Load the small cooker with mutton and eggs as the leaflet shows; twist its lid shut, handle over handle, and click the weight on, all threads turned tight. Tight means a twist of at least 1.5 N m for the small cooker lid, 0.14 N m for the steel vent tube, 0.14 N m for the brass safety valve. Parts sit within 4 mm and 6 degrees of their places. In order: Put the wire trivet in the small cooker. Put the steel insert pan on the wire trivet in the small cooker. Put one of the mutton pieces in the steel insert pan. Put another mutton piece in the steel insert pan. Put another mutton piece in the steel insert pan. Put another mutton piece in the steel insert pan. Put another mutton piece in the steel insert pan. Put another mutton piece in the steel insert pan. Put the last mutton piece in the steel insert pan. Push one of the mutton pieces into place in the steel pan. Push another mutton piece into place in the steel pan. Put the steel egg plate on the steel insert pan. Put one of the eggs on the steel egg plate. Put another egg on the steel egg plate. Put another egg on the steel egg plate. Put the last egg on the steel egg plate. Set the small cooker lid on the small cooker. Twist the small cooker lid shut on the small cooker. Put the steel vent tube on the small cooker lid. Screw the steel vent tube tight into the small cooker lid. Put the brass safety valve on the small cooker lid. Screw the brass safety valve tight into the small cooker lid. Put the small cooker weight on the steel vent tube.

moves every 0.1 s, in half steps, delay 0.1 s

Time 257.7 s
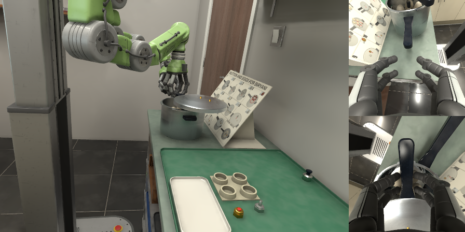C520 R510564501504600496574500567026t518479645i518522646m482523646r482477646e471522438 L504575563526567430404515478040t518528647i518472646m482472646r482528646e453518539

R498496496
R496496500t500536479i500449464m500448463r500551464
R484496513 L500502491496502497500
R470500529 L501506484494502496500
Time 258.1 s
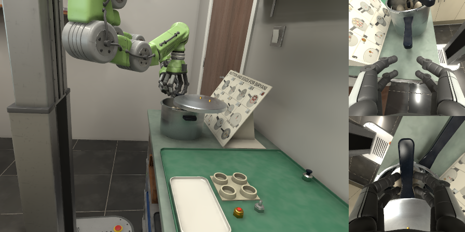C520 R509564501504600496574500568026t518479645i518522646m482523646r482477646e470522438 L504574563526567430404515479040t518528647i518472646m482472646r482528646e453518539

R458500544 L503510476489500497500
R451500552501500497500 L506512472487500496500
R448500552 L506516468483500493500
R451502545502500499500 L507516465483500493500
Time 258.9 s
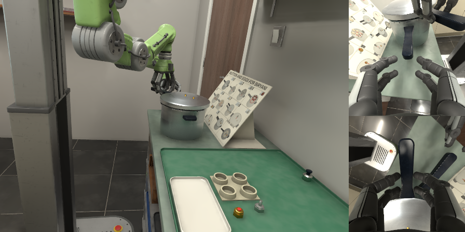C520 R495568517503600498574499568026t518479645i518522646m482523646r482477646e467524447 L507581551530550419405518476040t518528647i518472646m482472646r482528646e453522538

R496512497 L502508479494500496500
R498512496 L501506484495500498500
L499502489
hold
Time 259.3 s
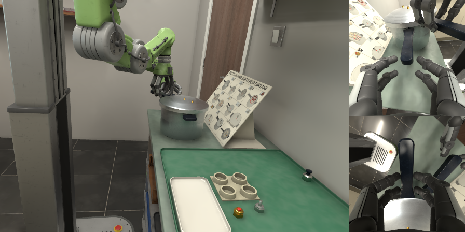C520 R495572517503600498574499568026t518479645i518522646m482523646r482477646e467526447 L508582547531545416405518475040t518528647i518472646m482472646r482528646e454524538

hold
Lt500497500i500503500m500503500r500497500
Lt500492500i500508500m500508500r500492500
Lt500488500i500512500m500512500r500488500
Lt500495498i500507498m500507498r500493498
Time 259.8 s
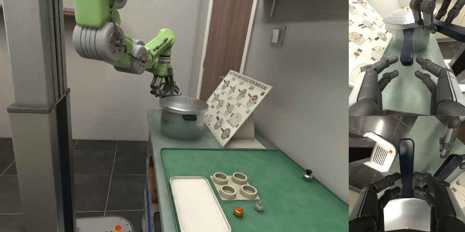C520 R495572517503600498574499568026t518479645i518522646m482523646r482477646e467526447 L508582547531545416405519475030t518523647i518476647m482476647r482524647e453524537

Lt500483493i500524490m500524490r500476490
Lt500470484i500541475m500538476r500462476
R497500499500500500500t500529485i500458476m500457476r500542476 Lt500463478i500550464m500543468r500457468
Rt500511496i500484495m500484495r500516495 Lm500533475r500467475
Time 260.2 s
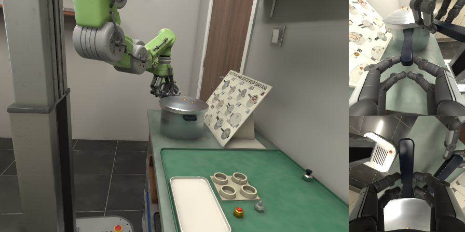C520 R495572517503600498574499568027t518479645i518522646m482523646r482477646e467526447 L508582547531546416405518475022t519518645i518481646m482495640r482505640e453524537

Rt500499500i500500501m500500501r500500501 Lt500464478i500550464m500533476r500467476
R496498497t500499500i500501500m500501500r500499500 Lt500465479i500550465m500532477r500468477
Rt500499500i500501500m500501500r500499500 Lt500465480m500532478r500468478
Rt500499500i500501499m500501499r500499499 L498496496i500549467m500531478r500469478
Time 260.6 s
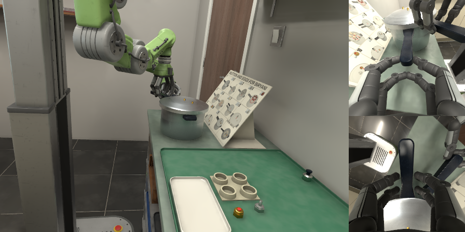C520 R495572517503600498574499568032t518477646i518524647m482526647r482475647e467526447 L508583548530546416405518475021t519518645i518481646m482495640r482505640e453524538

Rt500497500i500502499m500502499r500497499 Lt500466481i500548468m500531478r500469478
Rt500497500i500502500m500502499 Lt500467482i500547469m500530479r500470479
Rt500498500i500502500r500498500
Ri500501500 Lt500468483i500546471m500529481r500471481
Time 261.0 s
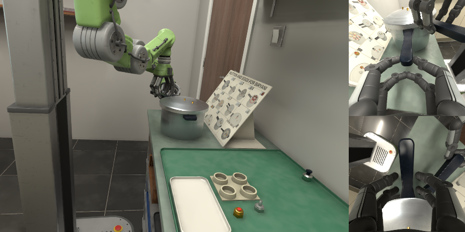C520 R495572517503600498574499568037t518474646i518527646m482529646r482472646e467526447 L508583548531546416405518475021t519518645i518480646m482495640r482505640e453524538

Rt500499500i500502500 Lt500469483m500528481r500472481
Rt500498500 Li500545472
Rt500498501 Lt500469484
Rr500499501
Lt500470485i500544473m500527482r500473482
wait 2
R499498494
Lt500471485i500543474m500526483r500474483
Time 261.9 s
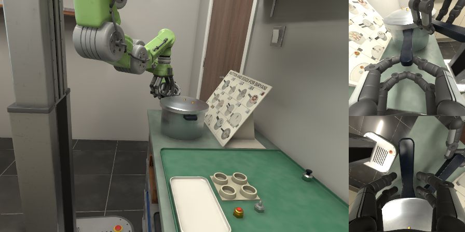C520 R495572517503600498574499568041t518472647i518528646m482529646r482471647e467526447 L508582548531545416405518475021t519518645i518480646m482495641r482505641e454524538

hold
Lm500525483r500475483
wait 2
R496498509504498503500t500497500i500504501m500503501r500498500 Lm500526483r500474483
R496498522505498506500
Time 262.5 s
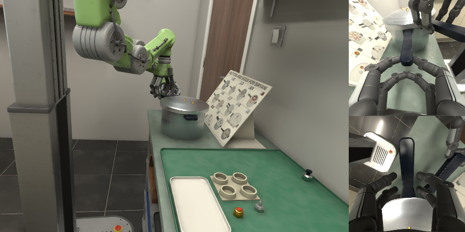C520 R494572518502600498573499568042t518471647i518529646m482529646r482470647e467526447 L508582548531545416405518475021t519518645i518481646m482495641r482505641e454524538

R499498534503500505500t500494500i500506500m500505500r500495500
R505498536502502504500t500498500i500502500m500502500r500498500
R517496536503504501500t500497500i500503500m500503500r500497500
R530498532502508499500i500502500r500499499
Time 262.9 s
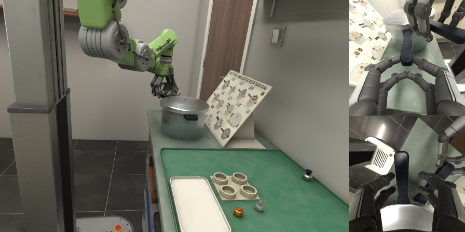C520 R496572526499600500574501567051t518467647i518533647m482533647r482464647e470523454 L508582548531546416405518475021t519518645i518480646m482495641r482505641e454524538

R538496530502510499500m500502500
R544496529502510499500r500503499
R547496525502510499500r500506499
R547496521502508499500r500509499e530468532
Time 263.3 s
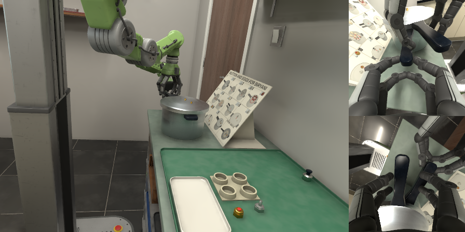C520 R504572532499600499579501562055t518464647i518535647m482535647r482456647e475519461 L508582548531546416405518475021t519518645i518480646m482495641r482505641e454524538

R544496516502508499500t500503499i500495499m500495499r500507499e526468525
R542496512501506497500t500508499i500488498m500488498r500515499
R538496508503504496500t500513497i500481496m500481496r500525497
R534496505i500484496m500484496r500526497 Lt500472486i501543475m500525484r500475484
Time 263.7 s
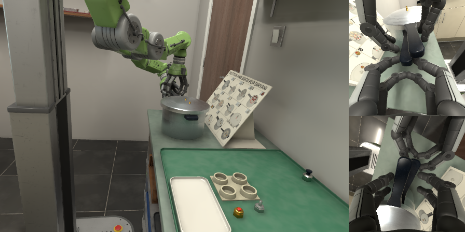C520 R512572535499600499582501558039t518469646i518525645m482525645r482456646e480513465 L508582548531545416405518475021t519517645i518480646m482495641r482505641e454524538

R526496502t500504499i500495499m500495499r500518498
R521496502t500498501i500504501m500505501r500512499
R518496500t500497501i500508502m500509503r500510500 Lt500476488i501543476m500523485r500477485
R513496498501498497500t500497501i500508502m500509502r500510500 Lt500477489i501542477m500522486r500478486
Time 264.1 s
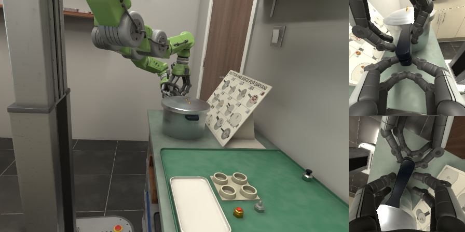C520 R515572536499600500582501557039t518468646i518523645m482522644r482452646e482511466 L508582548531545417405518474021t518516645i518478646m482495641r482505641e454524538

Rt500498500i500507501m500507501r500511500 Lt500478490i501541478m500522487r500478487
Ri500505501m500506501r500511500 Li501540478m500521487r500479487
Ri500504501r500511500 Li501540479m500520488r500480488
Rt500503500i500499500m500499500r500516500 Lt500479490i501539480m500519489r500481489
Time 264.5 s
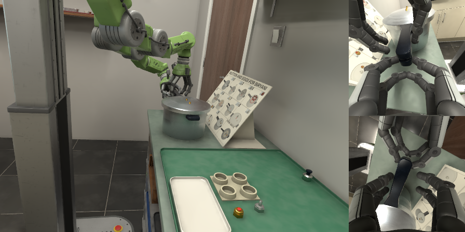C520 R516572537499600500582501557050t518464647i518530646m482530646r482449646e482511467 L508582548531546417405518474022t518516646i518479646m482495641r482505641e453524537

Rt500508499i500492498m500492498r500525498 Li501538481
Rt500513498i500485496m500485496r500532496 Lt500480491i501537481m500518490r500482490
Rr500529497 Li501536482m500517490r500483490
Rt500506499i500497500m500497500r500521499 Lt500481491i501536482
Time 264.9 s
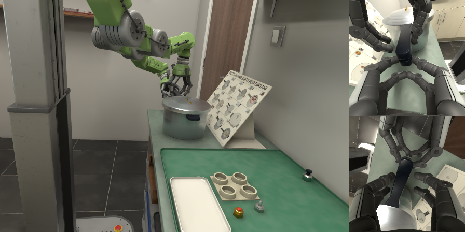C520 R515572536499600499582501557033t518470646i518518643m482518643r482454646e482511467 L508582548531545417405518474022t518516645i518478646m482495641r482505641e454524538

R507496496t500501499i500503501m500504501r500513499 Lt500483492i501536483m500516491r500484491
R497496495t500499500i500503501m500503501r500504500 Lt500484493i501536484m500515492r500485492
R486494491501496497500r500499500 Lt500488495i501527489m500511494r500489494
R478492489t500499500i500501500m500501500r500499500 Lt500495498i500510497m500504498r500496498
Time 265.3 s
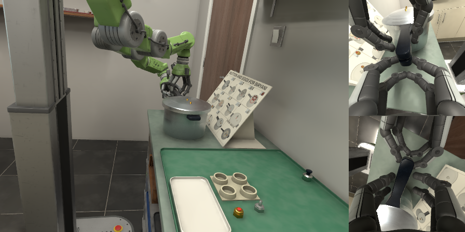C520 R514572536500600500582500557036t518468646i518520644m482520644r482453646e481512466 L508582548531545417405518474022t518517646i518479646m482495641r482505641e453524538

R476484488t500499501i500503503m500503503r500500501 Lt500499499i500498500m500499500r500501500
R485468483500498500500t500515496i500483495m500484495r500525497 Lt500499499i500497501
R498450474t500531489i500460480m500463482r500549487 L497498495t500500499i500497501m500499500r500501500
R515446443t500539480i500446462m500453466r500559473 L496494505503500501500i500497501m500498500r500502500
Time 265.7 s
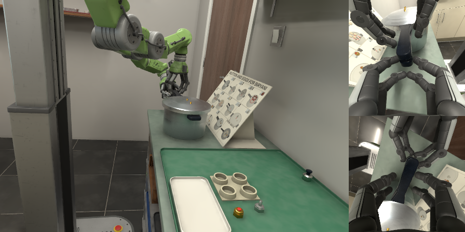C520 R512566533500600500581500558010t518483642i518508641m482506640r482475644e479513463 L508582548531545416405518475027t518519646i518476647m482493642r482507642e453524537

R529458408500498500500t500530485i500466476m500469479r500542477 L493488517508498503500t500504500i500494500m500492501r500508501
R541474382t500487507i500525511m500527512r500490507 L491480531513498504500t500510501i500492500m500485503r500515503
R544482372t500487507r500489507 L487476540516498505500t500509501i500495500m500484504r500516504
R544490367 L485468555519498506500t500505501i500499500m500487503r500513503
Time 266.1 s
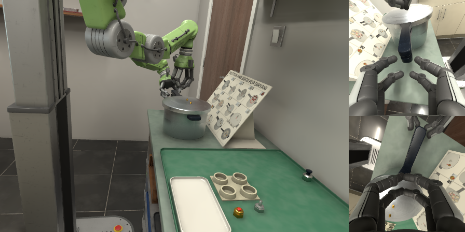C520 R519560513500600501581499559014t518482645i518512644m482511643r482483645e480517448 L506579554531552420405518475042t518527646i518469647m482480645r482520645e453521539

R545494369e496500419 L481464564521500510500i500503500e501486515
R545498369 L481460568523500510500m500496501r500504501
R545500369496498500500 L482464566523500510500
R544506367 L485466557522500507500
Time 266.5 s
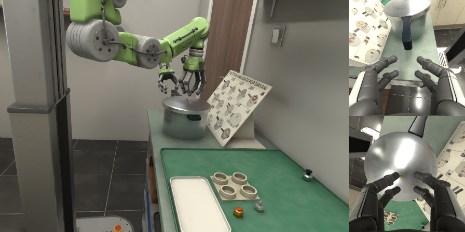C520 R529559487500600501580499560031t518477647i518523647m482523647r482477647e478519432 L503573568527566430404515477040t518528647i518472647m482473646r482527646e453517543

R545508369498498501500 L487470549519500506500m500499500r500501500
R545516369 L489476535514500506500
R545522369 L492482524511500503500
R545530369 L495490512505500502500
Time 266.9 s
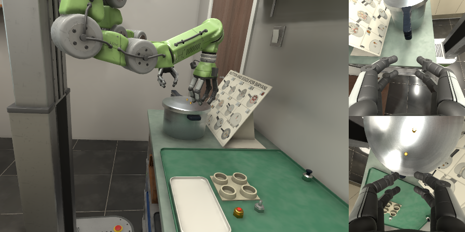C520 R538562461500600501580500560031t518477647i518523647m482523647r482477647e476521420 L501568576525573437403514479040t518528647i518472647m482472646r482528646e453513546

R544534372497498499500
R544538372
R542538372
R542538372 L499498498
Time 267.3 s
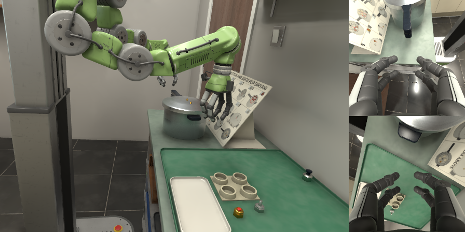C520 R547569436500600501579500561031t518477647i518523647m482523647r482477647e476524412 L501568577524574437403514479040t518528647i518472647m482472646r482528646e453513546

R542538372
R542538372497498499500
R543538374
R543536374
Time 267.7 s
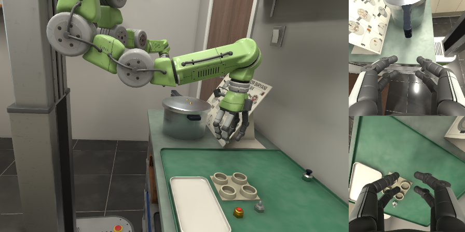C520 R556577411499600500579500562031t518477647i518523647m482523647r482477647e480527406 L501568577524574437403514479040t518528647i518472647m482472646r482528646e454513547

R542536372
R542538372499498498500
R543538374
R541534382
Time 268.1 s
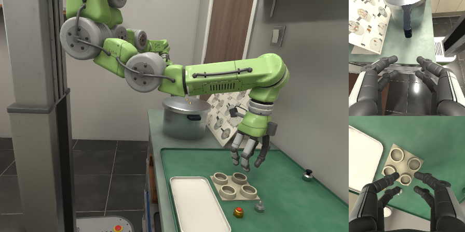C520 R565584386499600500578500563031t518477647i518523647m482523647r482477647e489527398 L501568577524574437403514479040t518528647i518472647m482472646r482528646e454513547

R535530394
R527524417
R519516441
R509506469
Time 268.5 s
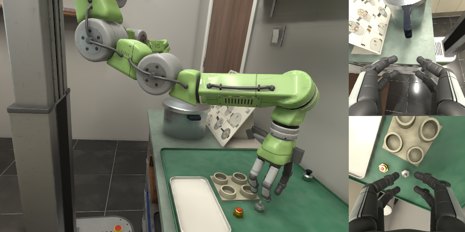C520 R571590368499600501578500563031t518477647i518523647m482523647r482477647e497526390 L501568577524574437403514479040t518528647i518472647m482472646r482528646e453513546

hold
hold
hold
R499500498
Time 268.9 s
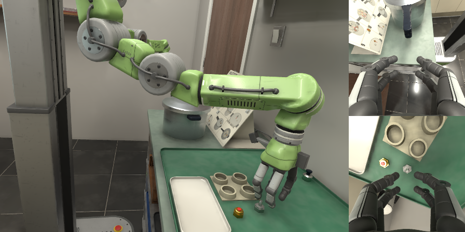C520 R571590367500600500578500563031t518477647i518523647m482523647r482477647e497526390 L501568577524574437403514479040t518528647i518472647m482472646r482528646e453513546

R499500498
R499510498
R498530501
R498544501
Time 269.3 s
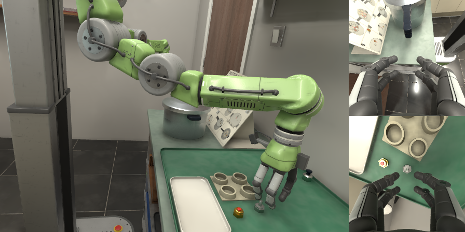C520 R571592367500600500578500562031t518477647i518523647m482523647r482477647e498527390 L501568577524574437403514479040t518528647i518472647m482472646r482528646e454513546

R497544499
R499532498
R497522499
R497514499
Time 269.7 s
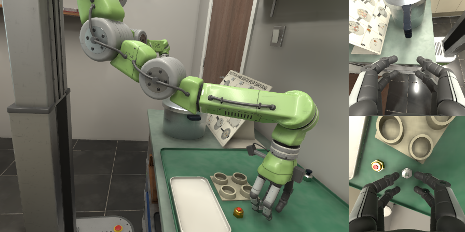C520 R571600367500600500578500563031t518477647i518523647m482523647r482477647e498529390 L501568577524574437403514479040t518528647i518472647m482472646r482528646e453513546

R497510499
hold
R497502499
hold
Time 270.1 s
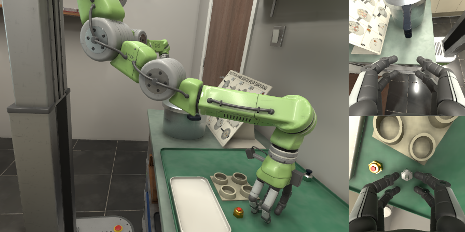C520 R571601367500600500578500563031t518477647i518523647m482523647r482477647e498529390 L501568577524574437403514479040t518528647i518472647m482472646r482528646e453513546

Rt500505500i500495500m500495500r500505500
hold
Rt500505500i500494500m500495500r500505500
Rt500505500i500494500m500495500r500505500
Rt500501500i500494500m500495500r500505500
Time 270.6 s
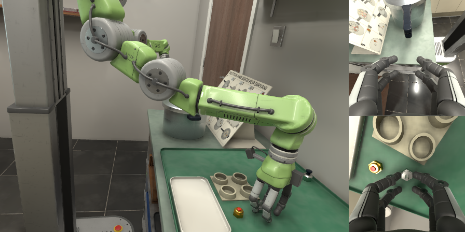C520 R571601367500600500578500563022t518482647i518519647m482518647r482482647e498529390 L501568577524574437403514479040t518528647i518472647m482472646r482528646e453513546

Rt500504498i500493497m500494498r500505498
Rt500508496i500487494m500490495r500510495
Rt500512495i500483493m500487494r500513494
Ri500484494
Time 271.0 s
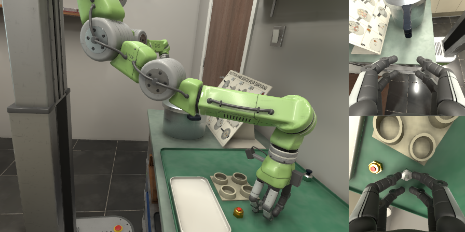C520 R571601367500600500578500562019t518483646i518517646m482508643r482492643e498529390 L501568577524574437403514479040t518528647i518472647m482472646r482528646e454513546

Rt500512496i500484494
hold
hold
hold
hold
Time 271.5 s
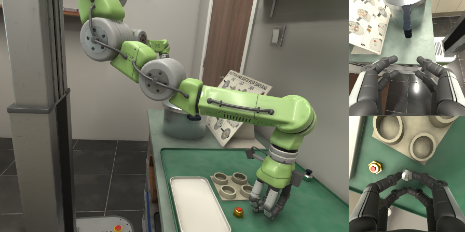C520 R571601367500600500578500563018t518483646i518517646m482506642r482494642e498529390 L501568577524574437403514479040t518528647i518472647m482472646r482528646e453513546

R498500501
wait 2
R498500501
hold
R498496501
R494474505500498500500
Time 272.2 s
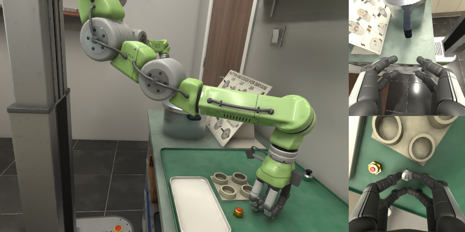C520 R571601367500600500578500563018t518483646i518517646m482506642r482494642e498529390 L501568577524574437403514479040t518528647i518472647m482472646r482528646e453513546

R490452516500492500500
R479442542500470500500
R465448572500444500500
R455454595500426500500
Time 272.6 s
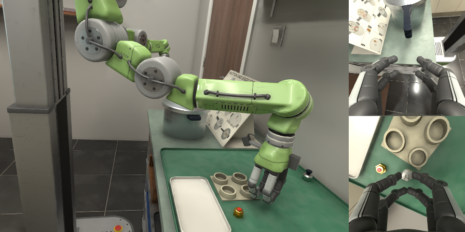C520 R568591375500600500564500577018t518483646i518517646m482506642r482494642e492529394 L501568577524574437403514479040t518528647i518472647m482472646r482528646e453513546

R450456609501420502500
R448460612501418502500
R448460612501416502500
R448462612501416502500
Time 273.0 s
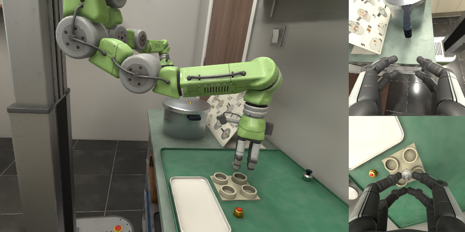C520 R558583398501600499513501599018t518483646i518517646m482506642r482494642e480528403 L501568577524574437403514479040t518528647i518472647m482472646r482528646e454513547

R449460612501416502500
R449460614501416502500
R449460614502416504500
R448460612502416504500
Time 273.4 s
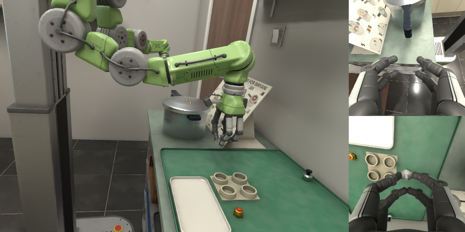C520 R548575421501600499456501590018t518483646i518517646m482506642r482494642e472525408 L501568577524574437403514479040t518528647i518472647m482472646r482528646e454513547

R448462612501418502500
R448460612503418501500e487486523
R448460612503416501500e495492525 L498498496
R448462612501416502500e501490529
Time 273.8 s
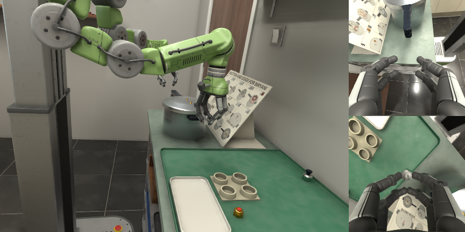C520 R537567444501600499414501551018t518483646i518517646m482506642r482494642e469522412 L501568577524574437403514479040t518528647i518472647m482472646r482528646e454513546

R448464612501416502500e507488535
R449470614501418502500
R447476615503418501500
R447484615503418501500
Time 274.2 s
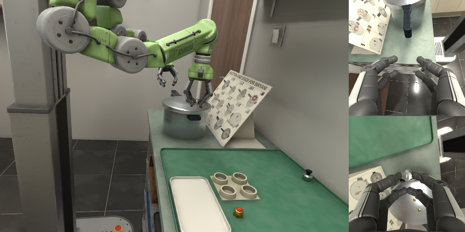C520 R527561468500600499400500495018t518483646i518517646m482506642r482494642e470518420 L501568577524574437403514479040t518528647i518472647m482472646r482528646e454513546

R446490613503418501500
R449496607501424502500
R455500595501432502500
R464500575503448501500
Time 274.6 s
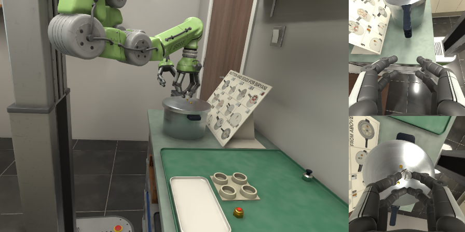C520 R517560490500600499417499444018t518483646i518517646m482506642r482494642e472515431 L501568577524574437403514479040t518528647i518472647m482472646r482528646e454513546

R473500552503462501500
R486498525502480499500
R495498507
hold
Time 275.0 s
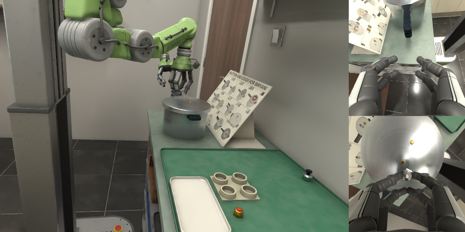C520 R514560497500600499428499431018t518483646i518517646m482506642r482494642e472514435 L501568577524574437403514479040t518528647i518472647m482472646r482528646e453513546

R500500496503500501500
hold
hold
R497498499
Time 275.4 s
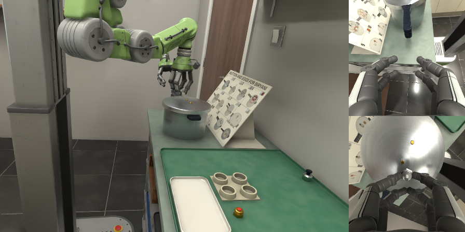C520 R514560497499600500428500431018t518483646i518517646m482506642r482494642e472514434 L501568577524574437403514479040t518528647i518472647m482472646r482528646e454513546

hold
R504500495
R517502489
R524504485
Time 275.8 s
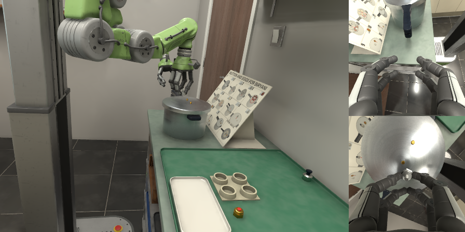C520 R515560497500600500428500431018t518483646i518517646m482506642r482494642e473514434 L501568577524574437403514479040t518528647i518472647m482472646r482528646e453513546

R526508484
R520510487
R509510491499500498500
R502510495
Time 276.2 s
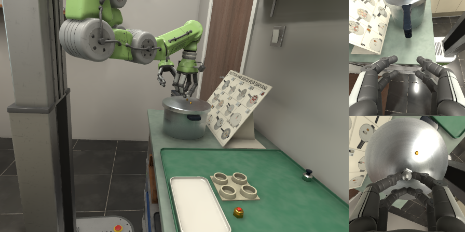C520 R520562495500600500428500431018t518483646i518517646m482506642r482494642e474515434 L501568577524574437403514479040t518528647i518472647m482472646r482528646e454513546

R498510496
R497506499
hold
hold
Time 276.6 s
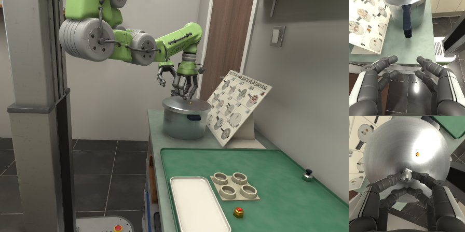C520 R520564495500600500428500431018t518483646i518518646m482506642r482494642e474516434 L501568577524574437403514479040t518528647i518472647m482472646r482528646e453513546

R498498496
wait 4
R497498495
hold
hold
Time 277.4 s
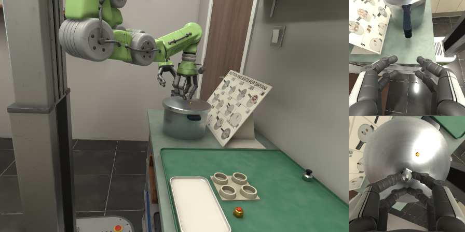C520 R520564495500600500428500430018t518483647i518517646m482506642r482494642e474516434 L501568577524574437403514479040t518528647i518472647m482472646r482528646e453513546

R502498499500532500500t500513494m500494498r500506498
R508498503500566500500
R513498503500594500500
R514498502500610500500
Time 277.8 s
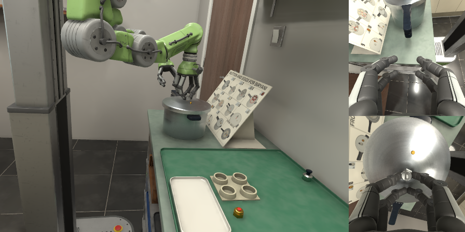C520 R521564495500600500407500462018t518483646i518517646m482506643r482494643e475518435 L501568577524574437403514479040t518528647i518472647m482472646r482528646e453513546

R515498499500618500500
R516498496500620500500
R516498492500620500500
R514498488500620500500
